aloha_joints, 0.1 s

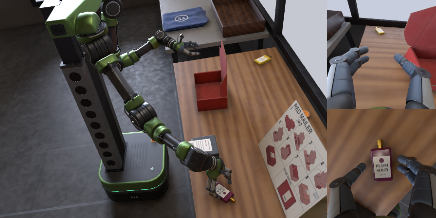R joints 50 41 55 41 -83 79, 582 -694 47, 22 -22 -95, -71 -70 0, 71, tips 0 -45 145, 12 44 146, -12 44 146. L joints 21 -17 127 65 -70 40, 534 240 152, 94 0 -34, 0 -100 0, 58, tips 0 38 145, 12 -37 146, -12 -37 146. Torso joints 558. Base. Camera 518 -1466 1235, -11 74 -67, 99 2 -15
[0.359, -0.304, 2.213, 1.138, -1.229, 0.706, 0.46, 0.000, 0.038, 0.145, 0.012, -0.037, 0.146, -0.012, -0.037, 0.146, 0.866, 0.717, 0.959, 0.722, -1.457, 1.375, 0.57, 0.000, -0.045, 0.145, 0.012, 0.044, 0.146, -0.012, 0.044, 0.146, 0.558, 0.000, 0.000, 0.000]

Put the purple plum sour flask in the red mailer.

[0.359, -0.304, 2.212, 1.139, -1.228, 0.705, 0.46, 0.000, 0.038, 0.145, 0.012, -0.037, 0.146, -0.012, -0.037, 0.146, 0.866, 0.714, 0.896, 0.727, -1.407, 1.327, 0.57, 0.000, -0.045, 0.145, 0.012, 0.044, 0.146, -0.012, 0.044, 0.146, 0.558, 0.000, 0.000, 0.000]
